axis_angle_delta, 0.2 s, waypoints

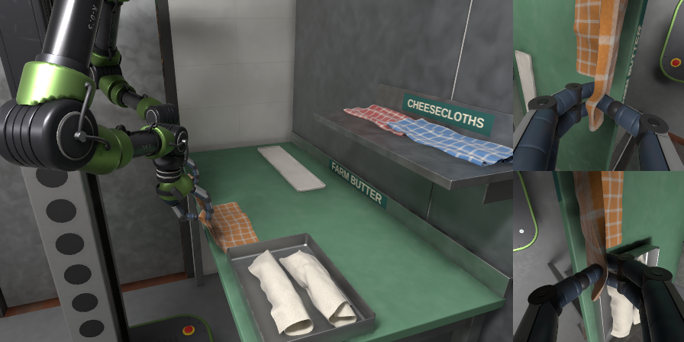R 212 -128 919, 57 0 -82, 82 0 57, 0, tips 0 -3 141, 12 10 145, -12 9 145. L 216 112 918, 58 0 -82, -82 0 -58, 0, tips 0 3 142, 12 -8 146, -12 -8 145. Base. Camera 95 -953 1393, 28 88 -39, 95 -31 -1

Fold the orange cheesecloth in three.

right position: 0.0 0.0 0.6; rotation: -0.76 0.63 -0.17 0.3; thumb: 0.0 1.2 -0.6; index: 0.0 -1.3 -0.6; middle: 0.0 -1.2 -0.5
left position: 0.1 0.1 0.6; rotation: 0.60 0.79 -0.07 0.4; thumb: 0.0 -1.3 -0.7; index: 0.0 1.3 -0.7; middle: 0.0 1.3 -0.6
base: 0.0 0.0 0.0
